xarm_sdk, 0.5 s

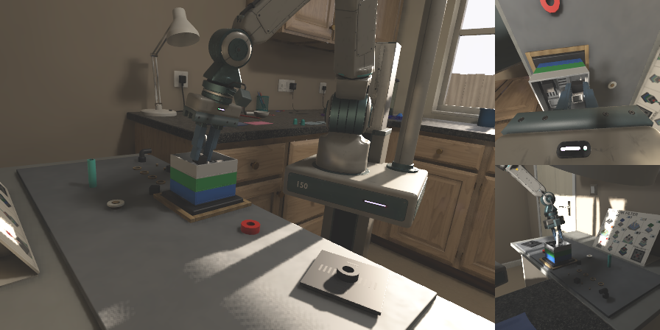R 476 -178 137, 12 -19 -97, 96 -24 16, 21. Camera 965 258 295, -81 -53 -26, -56 83 7
arm.set_servo_cartesian([476.0, -178.4, 137.0, 170.5, 9.1, 74.5])
arm.set_gripper_position(161)

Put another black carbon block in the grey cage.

arm.set_servo_cartesian([476.5, -174.8, 128.7, 170.5, 9.1, 74.5])
arm.set_gripper_position(84)
